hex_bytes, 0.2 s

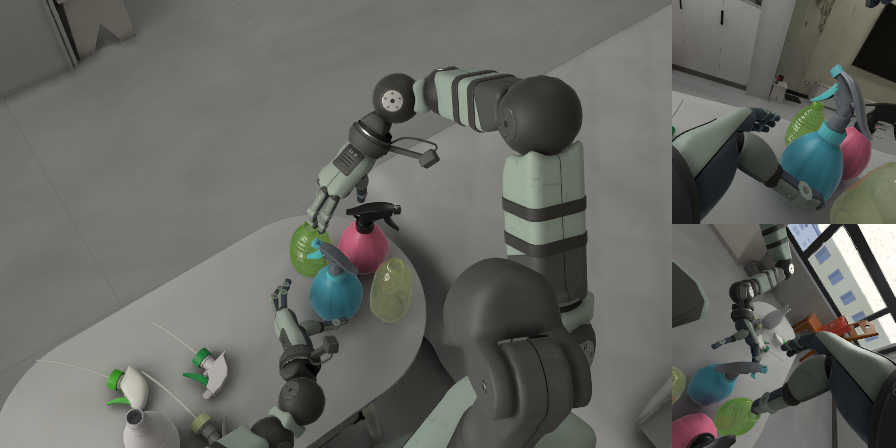R 14 932 620, -8 99 -7, -75 -10 -65, 76, tips 12 -5 105, 20 83 105, 6 85 105, -9 34 55. L -27 1105 550, 53 37 76, 82 0 -57, 81, tips 14 21 98, 18 -98 99, 4 -99 100, -10 -99 97. Camera 1624, 1 84 54, 100 -1 0

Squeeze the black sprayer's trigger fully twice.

72D71575D75EA779A20008017E87FA80081D7FA80080F8008008008008007FF7EE8008008000007F67F1807800800800800800800800800800
